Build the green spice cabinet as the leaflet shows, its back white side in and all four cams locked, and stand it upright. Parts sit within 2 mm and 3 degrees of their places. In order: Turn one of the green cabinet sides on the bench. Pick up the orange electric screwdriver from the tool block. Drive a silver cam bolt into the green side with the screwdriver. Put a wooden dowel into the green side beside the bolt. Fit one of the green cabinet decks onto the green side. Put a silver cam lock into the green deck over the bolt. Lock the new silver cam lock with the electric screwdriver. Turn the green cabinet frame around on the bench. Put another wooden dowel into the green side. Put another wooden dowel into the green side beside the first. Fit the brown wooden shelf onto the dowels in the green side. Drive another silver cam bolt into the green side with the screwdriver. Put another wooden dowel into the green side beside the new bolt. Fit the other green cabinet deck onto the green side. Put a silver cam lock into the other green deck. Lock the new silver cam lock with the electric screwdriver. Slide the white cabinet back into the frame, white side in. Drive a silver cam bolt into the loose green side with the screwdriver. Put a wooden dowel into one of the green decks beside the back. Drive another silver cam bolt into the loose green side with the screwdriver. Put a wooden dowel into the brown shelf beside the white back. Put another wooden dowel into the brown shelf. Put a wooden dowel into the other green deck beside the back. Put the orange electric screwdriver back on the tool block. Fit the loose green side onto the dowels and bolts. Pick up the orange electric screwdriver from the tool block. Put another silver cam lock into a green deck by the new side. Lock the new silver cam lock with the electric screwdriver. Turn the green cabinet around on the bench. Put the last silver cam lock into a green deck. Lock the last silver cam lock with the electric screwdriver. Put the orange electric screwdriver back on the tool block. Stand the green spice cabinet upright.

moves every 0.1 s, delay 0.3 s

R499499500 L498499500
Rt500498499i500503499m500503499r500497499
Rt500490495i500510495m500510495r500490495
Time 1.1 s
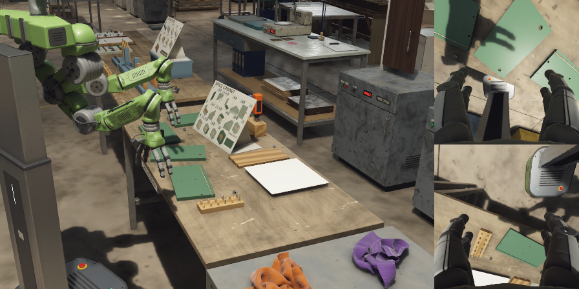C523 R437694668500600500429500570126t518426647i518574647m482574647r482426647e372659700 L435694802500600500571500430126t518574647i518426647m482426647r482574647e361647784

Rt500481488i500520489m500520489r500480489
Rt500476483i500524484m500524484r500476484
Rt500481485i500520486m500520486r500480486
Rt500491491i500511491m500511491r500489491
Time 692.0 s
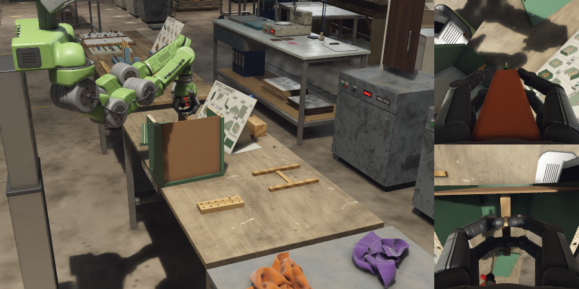C523 R462673753498600501409499459003t518490630i518509629m482505629r482495629e424627688 L456669802500600500544500590035t520524645i518473646m482476645r482526646e399629755

hold
hold
hold
R499509497
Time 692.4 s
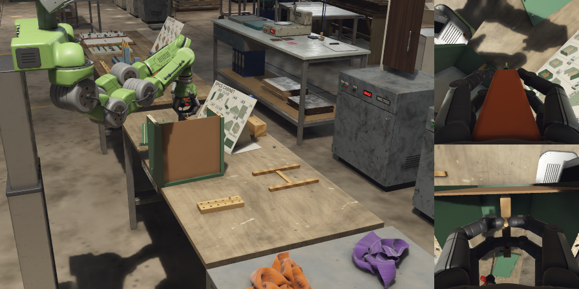C523 R462674753499600501409499460003t518490629i518509629m482505629r482495629e424628688 L456669802500600500544500590035t520524645i518473646m482476645r482526646e399629755

R499506497t500511493i500482490m500485490r500515490
Rt500504498i500493497m500494497r500506497
R499506497t500499500i500499500m500500501r500500501
Rt500498500i500501500m500501500r500499500
Rt500497500i500502500m500502499r500498499
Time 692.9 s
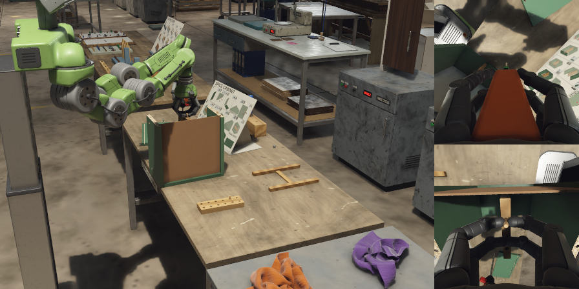C523 R463674753498600500409499460003t518490630i518509629m482505629r482495629e425628688 L456670802500600500544500590035t520524645i518473646m482476645r482526646e399629755

Rt500497501i500502500m500502500r500497500
Rt500493502i500506501m500507501r500492501
Rt500486503i500514501m500514501r500484501
R499502498t500479504i500520501m500520501r500477501
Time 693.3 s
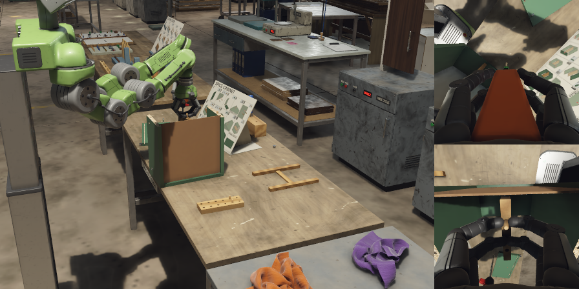C523 R463675753498600500409498460005t518489628i518510629m482507629r482493629e424629687 L457670802500600500544500590035t520524645i518473646m482476645r482526646e399629755

Rt500486502i500513501m500519501r500478501
Rt500497500i500505501m500509501r500492501
Ri500499501m500501501r500501501
Rt500504499r500505501
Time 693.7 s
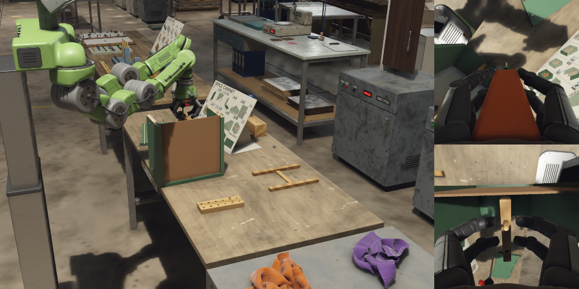C523 R462676753497600500409498459037t518472632i518525630m482522630r482476630e424629687 L457670802500600500544500590035t520524645i518473646m482476645r482526646e399629755

Ri500499500m500498500
R499499497
R502500492
R504503488500500499500
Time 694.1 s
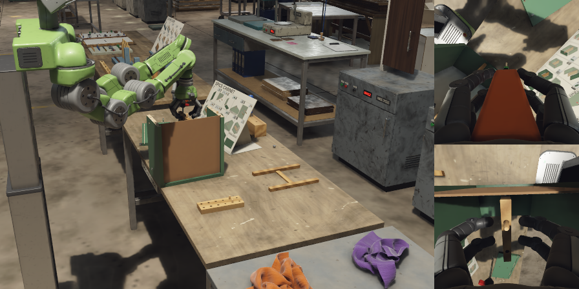C523 R462676753497600500409498459037t518473631i518526631m482527631r482473631e424629687 L457670802500600500544500590035t520524645i518473646m482476645r482526646e399629754

R503511488
R501520491
R500526494
R499528497500500499500
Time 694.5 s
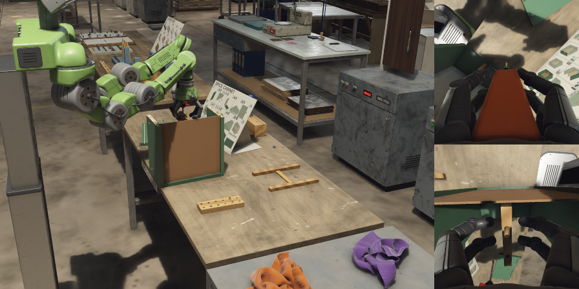C523 R464677750498600500409499459037t518474631i518526631m482526631r482474631e424631686 L457670802500600500544500590035t520524645i518473646m482476645r482526646e399629755

R499522499
R499514499
R499506498500500500500
hold
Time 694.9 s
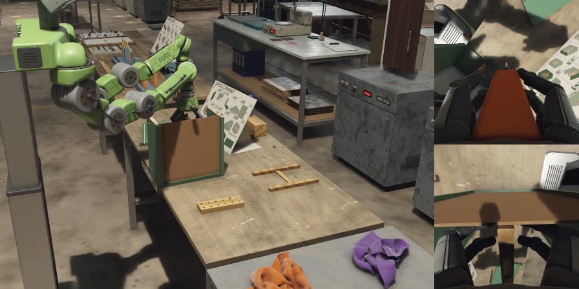C523 R464689749499600500409499459037t518474631i518526631m482526631r482474631e424638684 L457670802500600500544500590035t520524645i518473646m482476645r482526646e399629755

R499499497
hold
R499500498
R499502498
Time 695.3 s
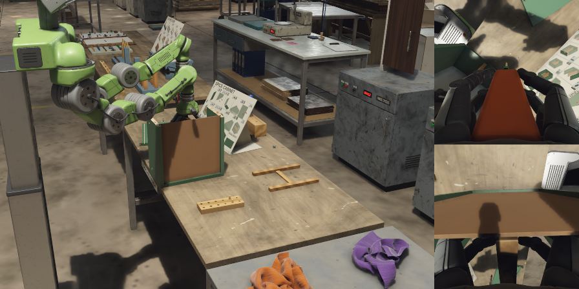C523 R464692749499600500409499459037t518474631i518526631m482526631r482474631e424640684 L457670802500600500544500590035t520524645i518473646m482476645r482526646e399629755

R498504498
R498506498
R499508497
R499511497
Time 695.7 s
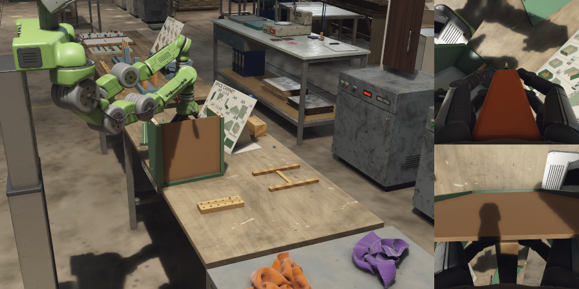C523 R464692749499600500409499459037t518474631i518526631m482526631r482474631e424641684 L457670802500600500544500590035t520524645i518473646m482476645r482526646e399629755

R498514497
R498516497
R498519497
R498521496
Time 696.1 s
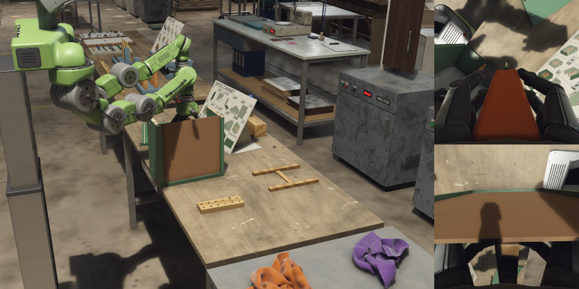C523 R465693749500600501409500459037t518474631i518526631m482526631r482474631e424641684 L456669802500600500544500590035t520524645i518473646m482476645r482526646e399629755

R498521496
R498522496
R497523495
R497524495
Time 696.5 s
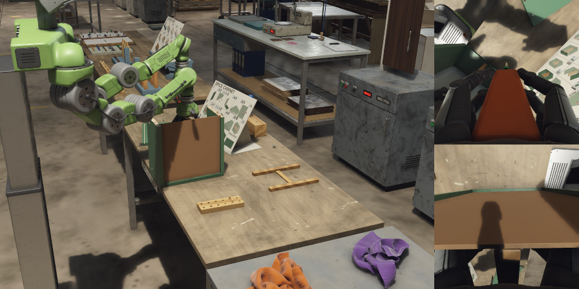C523 R465694749500600502409501459037t518474631i518526631m482526631r482474631e424642684 L456669802500600500544500590035t520524645i518473646m482476645r482526646e400629755

R497524495
R497525495
hold
hold
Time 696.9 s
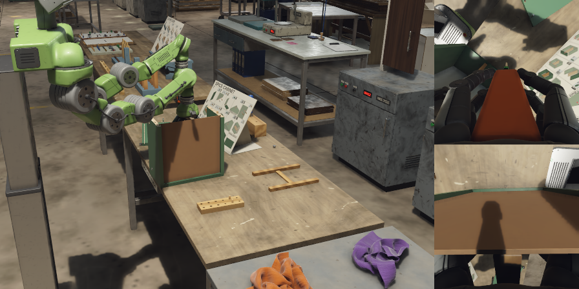C523 R465695749500600502409501459037t518474631i518526631m482526631r482474631e424642684 L456669802500600500544500590035t520524645i518473646m482476645r482526646e400629755

R497524495
R497525495
hold
R497526494
hold
R497526495
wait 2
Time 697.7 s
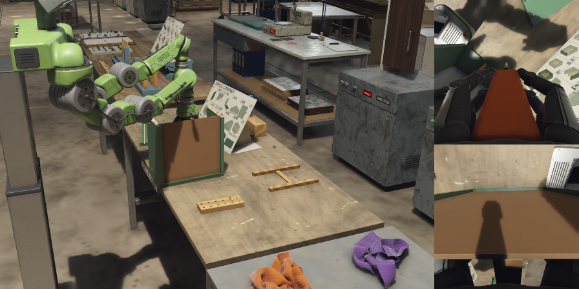C523 R465695750500600503409501459037t518474631i518526631m482526631r482474631e424643684 L456669802500600500544500590035t520524645i518473646m482476645r482526646e400629755

hold
hold
R496527494
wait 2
R497526495
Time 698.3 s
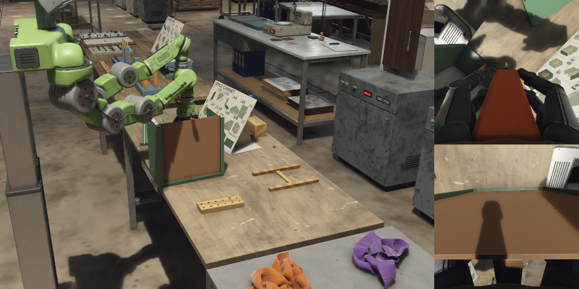C523 R465695750500600503409502459037t518474631i518526631m482526631r482474631e424643684 L456669802500600500544500590035t520524645i518473646m482476645r482526646e400629755

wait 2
R496520494
R497513494
R498499496
R497482496497500501500
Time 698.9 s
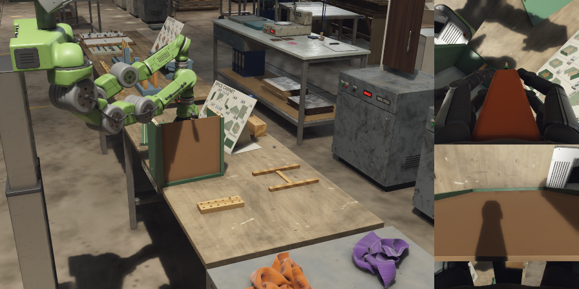C523 R465695750500600503409501459037t518474631i518526631m482526631r482474631e424643684 L456669802500600500544500590035t520524645i518473646m482476645r482526646e400629755

R498463497498500500500
R498450497499500500500
R497453496499500500500
R497460497499500500500
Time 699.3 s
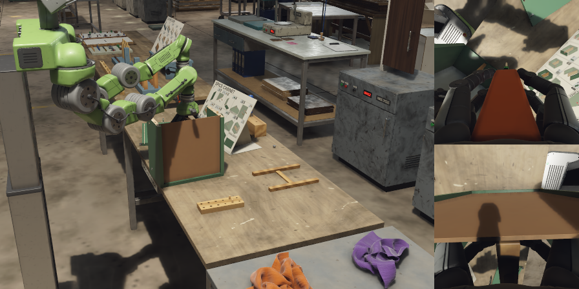C523 R465690749499600499409498459037t518474631i518526631m482526631r482474631e424641684 L457670803499600500544500590035t520524645i518473646m482476645r482526646e400629755

R498473498
R500484499499500500500
R500492498
hold
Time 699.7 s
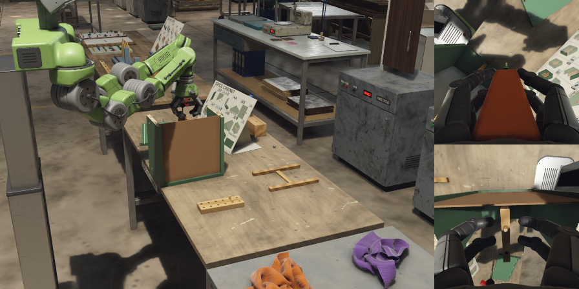C523 R464671749499600498409498460037t518474631i518526631m482526631r482474631e425628686 L456669802500600500544500590035t520524645i518473646m482476645r482526646e399629754

hold
hold
hold
R499500498
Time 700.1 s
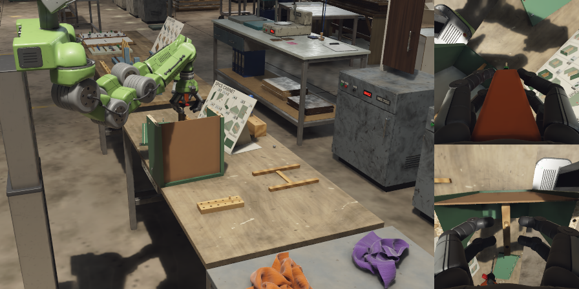C523 R464669749499600497409498460037t518474631i518526631m482526631r482474631e425624686 L457670802500600500544500590035t520524645i518473646m482476645r482526646e399629755

Li499544477m499542477r499457477
hold
hold
hold
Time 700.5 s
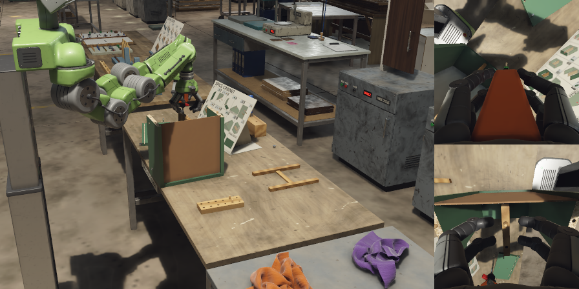C523 R464669749499600497409498460037t518474631i518526631m482526631r482474631e425624686 L456669802500600500544500590035t520524645i518473646m482476645r482526646e399629755

R504495490500499500500t500501500i500497500m500497500r500503500
R511490482500498500500t500507500i500495500m500495500r500505500
R519486472500497500500t500509500i500495500m500495500r500505500
R524485464500496500500t500503500i500495500m500495500r500505500
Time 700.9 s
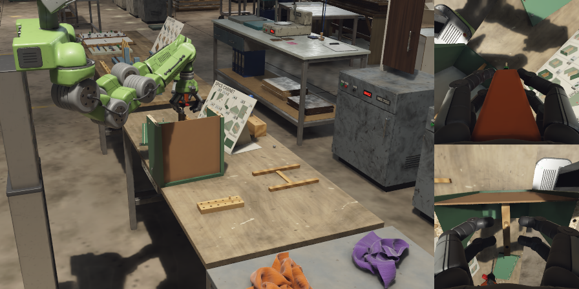C523 R464668748499600497409498459037t518474631i518526631m482526631r482474631e425624686 L457670802500600500544500590035t520524645i518473646m482476645r482526646e399629755

R527490458500496500500t500501500i500495500m500495500r500505500
R526499457499496500500t500501500i500496500
R523512458499496500500
R520522461500496500500t500500499i500498499m500498499r500503499
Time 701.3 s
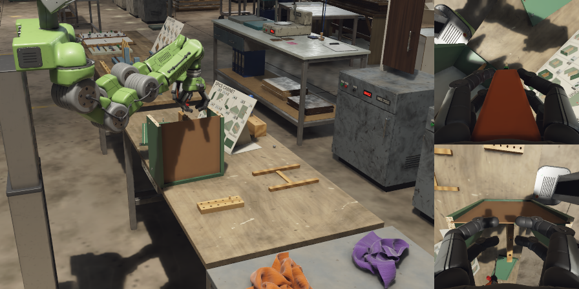C523 R474663736499600497411498455024t518481631i518520631m482520631r482480631e428621680 L457670802500600500544500590035t520524645i518473646m482476645r482526646e399629754

R516531464500497500500t500504497i500492496m500492496r500509496
R513536468500498500500t500500499i500498499m500498499r500502499
R512540470500498499500t500504499i500495498m500495498r500505498
R511542472501498499500t500499502i500504502m500504502r500495502
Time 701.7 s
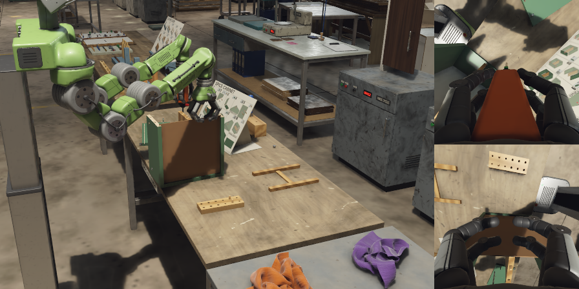C523 R484670719499600497414498450020t518482630i518517630m482517630r482484630e431626669 L457670802500600500544500590035t520524645i518473646m482476645r482526646e399629755

R509544474501498500500
R507544476500498500500m500504502
R507545477500498499500r500498501 L499498498
R507546478501498499500
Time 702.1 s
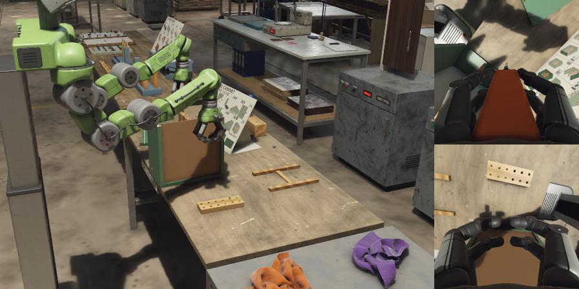C523 R490688706499600498415498447014t518484630i518514629m482514629r482486629e431640660 L457670802500600500544500590035t520524645i518473646m482476645r482526646e399629755

R505546478
R505545479501499499500
R505542480501499499500
R503536483
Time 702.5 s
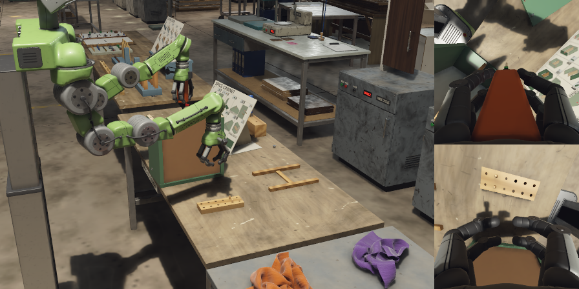C523 R493708697499600499417499445019t518483631i518517630m482517630r482483631e430653654 L457670802500600500544500590035t520524645i518473646m482476645r482526646e399629755

R502525488501499499500
R501515492
R500507495
R499501498500500500500
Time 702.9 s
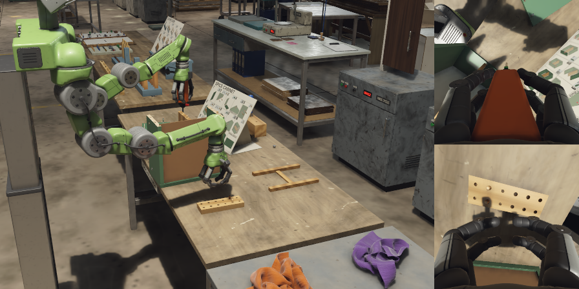C523 R495726689500600499417499444019t518483631i518517630m482517630r482483631e429662649 L457670802500600500544500590035t520524645i518473646m482476645r482526646e399629755

hold
hold
hold
hold
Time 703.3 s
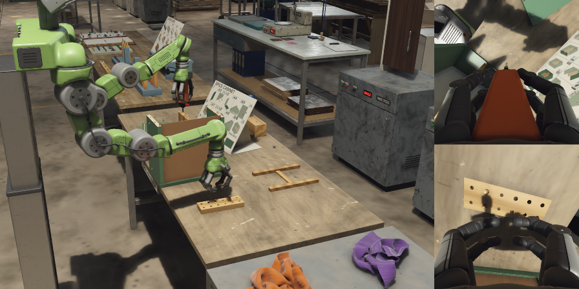C523 R495729688500600500418500443019t518483631i518517630m482517630r482483631e429664648 L457670802500600500544500590035t520524645i518473646m482476645r482526646e399629755

hold
R499499499
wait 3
B503500500
B512499500
B523498500
R503502500 B528498500
B524498500
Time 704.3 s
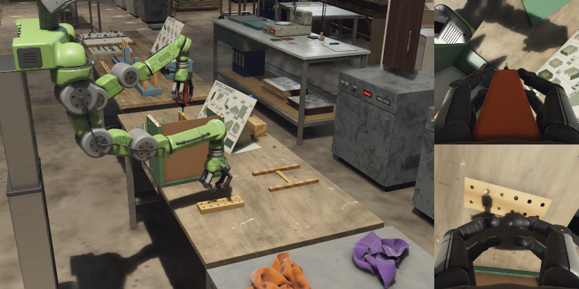C523 R496729688500600500418500443019t518483631i518517630m482517630r482483631e429664649 L457669802500600500544500590035t520524645i518473646m482476645r482526646e400629755

B512499500
hold
hold
hold
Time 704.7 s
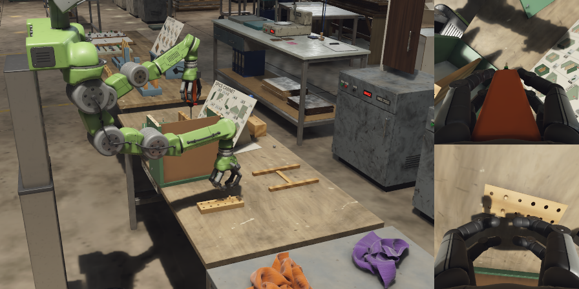C523 R507729692500600500418499443019t518483631i518517630m482517630r482483631e440663652 L468670805499600500544500590035t520524645i518473646m482476645r482526646e410629758

hold
hold
hold
hold
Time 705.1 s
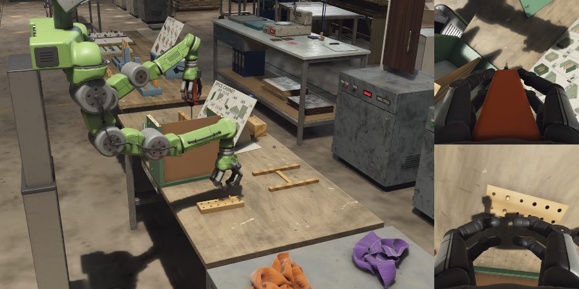C523 R505728691501600500418501443019t518483631i518517630m482517630r482483631e439664651 L466669805500600500544500590035t520524645i518473646m482476645r482526646e409629757

hold
hold
hold
hold
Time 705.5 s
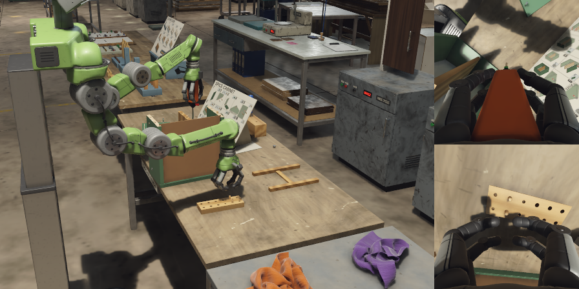C523 R507729692500600500418499443019t518483631i518517630m482517630r482483631e440663652 L469670805499600500544500590035t520524645i518473646m482476645r482526646e410629758

R501500499
hold
hold
hold
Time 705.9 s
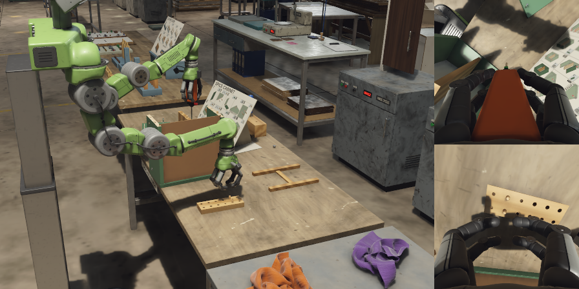C523 R506728691500600500418500443019t518483631i518517630m482517630r482483631e440664652 L467669805500600500544500590035t520524645i518473646m482476645r482526646e410629758

hold
L498497498
L499498498
R499499499
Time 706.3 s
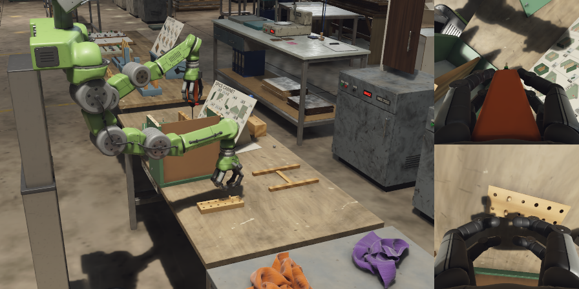C523 R507729692500600500418500443019t518483631i518517630m482517630r482483631e440664652 L468670805500600500544500590035t520524645i518473646m482476645r482526646e410629758

hold
hold
hold
hold
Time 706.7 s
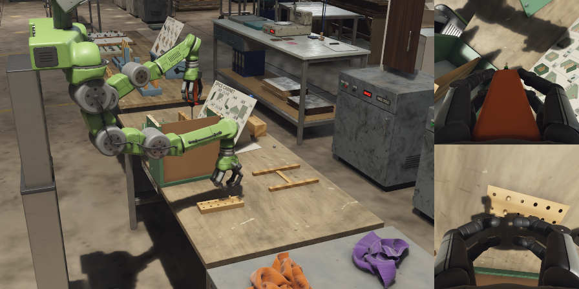C523 R506729691500600500418500443019t518483631i518517630m482517630r482483631e440664652 L467670805500600500544500590035t520524645i518473646m482476645r482526646e410629758

R499499499
hold
hold
hold
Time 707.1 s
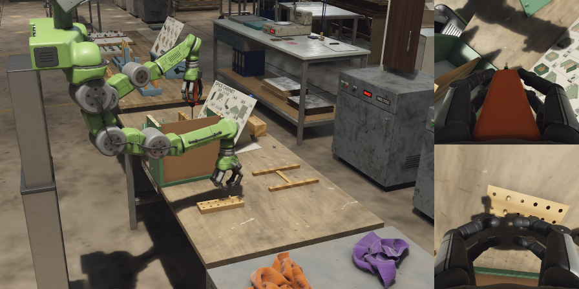C523 R506729692500600500418500443019t518483631i518517630m482517630r482483631e440664652 L467670805500600500544500590035t520524645i518473646m482476645r482526646e410629758

hold
hold
R500500499
hold
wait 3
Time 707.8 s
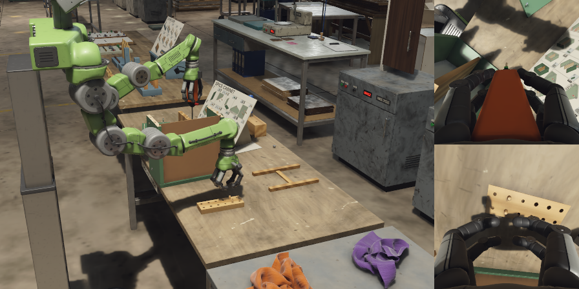C523 R506729692500600500418500443019t518483631i518517630m482517630r482483631e440663652 L467670805500600500544500590035t520524645i518473646m482476645r482526646e410629758

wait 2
R499508499
R499517499
R499519499
R499517499
R499515498
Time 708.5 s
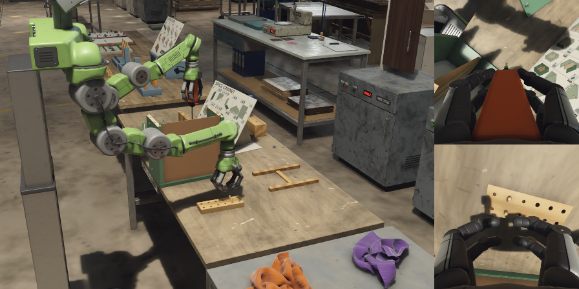C523 R506732692500600500418500443019t518483631i518517630m482517630r482483631e440664652 L467670805500600500544500590035t520524645i518473646m482476645r482526646e410629758

R499511498501500499500
R499505499
hold
hold
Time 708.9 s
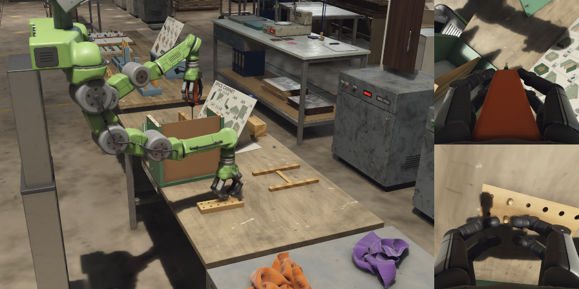C523 R506739692500600500418500443019t518483631i518517630m482517630r482483631e441666652 L468670805500600500544500590035t520524645i518473646m482476645r482526646e410629758

hold
hold
hold
R499499498
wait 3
Rt500506500i500495500m500495500r500505500
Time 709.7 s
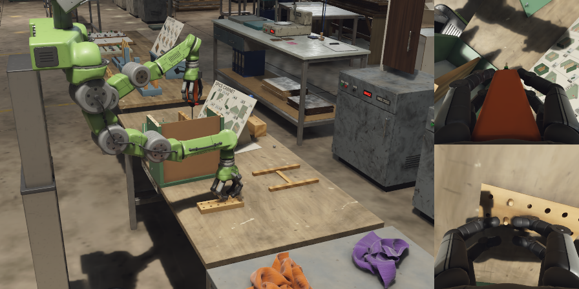C523 R506740692501600500418501443019t518483631i518517630m482517630r482483631e440667652 L467670805500600500544500590035t520524645i518473646m482476645r482526646e410629758

hold
Rt500505500m500495500r500505500
Rt500504500i500495500m500495500r500505500
Rt500503500i500495500m500495500r500505500
Rt500503500m500495500r500505500
Rt500498499i500501500m500495500r500505500
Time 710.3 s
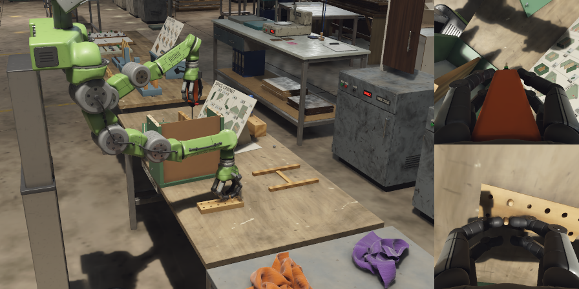C523 R506740692501600500418501443009t518488631i518513630m482512630r482487631e440667652 L467670805500600500544500590035t520524645i518473646m482476645r482526646e410629758

Rt500501498i500497498m500498499r500502498
Rt500505496i500491495m500494495r500507495
Rt500509495i500486492m500489492r500511492
Rt500510495i500486492m500488492r500512492
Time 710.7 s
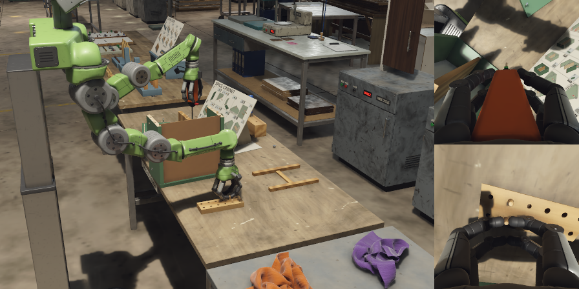C523 R506740692501600500418501443005t518489631i518510631m482507631r482493631e440667652 L467670805500600500544500590035t520524645i518473646m482476645r482526646e410629758

hold
Rr500512493
hold
hold
